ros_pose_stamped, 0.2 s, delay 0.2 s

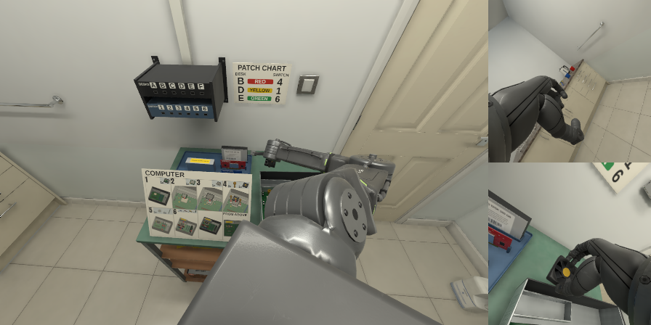R 278 -653 170, 5 -10 -99, 22 -97 11, 44, tips 12 10 105, 19 67 105, 5 67 105, -9 36 47, -18 35 43. L 527 299 379, 42 8 -91, -90 15 -40, 28, tips 13 -11 91, 13 -67 92, 5 -36 62, -8 -34 55, -18 -33 50. Base. Head -60 46. Camera 87 -72 772, 35 -60 -72, -87 -50 0
right_pose: {position: {x: 0.2777, y: -0.6526, z: 0.1701}, orientation: {x: 0.992, y: 0.112, z: 0.022, w: 0.051}}
right_gripper: {position: 0.0437}
right_thumb: {thumb_x: 0.0118, thumb_y: 0.0105, thumb_z: 0.1047}
right_index: {index_x: 0.0194, index_y: 0.0666, index_z: 0.1052}
right_middle: {middle_x: 0.0048, middle_y: 0.0669, middle_z: 0.1052}
right_ring: {ring_x: -0.0087, ring_y: 0.0361, ring_z: 0.0472}
right_little: {little_x: -0.0183, little_y: 0.0352, little_z: 0.0426}
left_pose: {position: {x: 0.5270, y: 0.2993, z: 0.3792}, orientation: {x: -0.643, y: 0.735, z: -0.109, w: 0.188}}
left_gripper: {position: 0.0280}
left_thumb: {thumb_x: 0.0133, thumb_y: -0.0111, thumb_z: 0.0910}
left_index: {index_x: 0.0129, index_y: -0.0672, index_z: 0.0918}
left_middle: {middle_x: 0.0054, middle_y: -0.0362, middle_z: 0.0624}
left_ring: {ring_x: -0.0083, ring_y: -0.0341, ring_z: 0.0552}
left_little: {little_x: -0.0180, little_y: -0.0325, little_z: 0.0503}
base: {forward: 0.0000, left: 0.0000, turn_left: 0.000}
head: {pan: -1.051, tilt: 0.799}

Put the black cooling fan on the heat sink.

right_pose: {position: {x: 0.2779, y: -0.6521, z: 0.1701}, orientation: {x: 0.992, y: 0.111, z: 0.021, w: 0.051}}
right_gripper: {position: 0.0292}
right_thumb: {thumb_x: 0.0148, thumb_y: 0.0485, thumb_z: 0.0927}
right_index: {index_x: 0.0179, index_y: 0.0461, index_z: 0.1003}
right_middle: {middle_x: 0.0043, middle_y: 0.0473, middle_z: 0.0992}
right_ring: {ring_x: -0.0090, ring_y: 0.0355, ring_z: 0.0471}
right_little: {little_x: -0.0180, little_y: 0.0352, little_z: 0.0424}
left_pose: {position: {x: 0.5270, y: 0.2998, z: 0.3792}, orientation: {x: -0.643, y: 0.735, z: -0.109, w: 0.188}}
left_gripper: {position: 0.0285}
left_thumb: {thumb_x: 0.0125, thumb_y: -0.0105, thumb_z: 0.0911}
left_index: {index_x: 0.0127, index_y: -0.0673, index_z: 0.0918}
left_middle: {middle_x: 0.0054, middle_y: -0.0362, middle_z: 0.0625}
left_little: {little_x: -0.0178, little_y: -0.0325, little_z: 0.0504}
base: {forward: -0.0556, left: 0.0043, turn_left: -0.068}
head: {pan: -1.049, tilt: 0.799}
